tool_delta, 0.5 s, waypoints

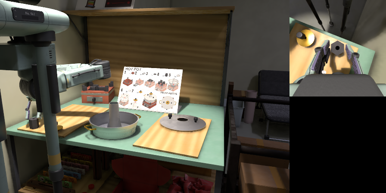R -575 409 1162, 4 82 -58, -100 0 -7, 47. Base. Camera 1242, 0 25 97, 100 -1 0

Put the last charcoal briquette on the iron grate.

R498500502500499500481 B500500500
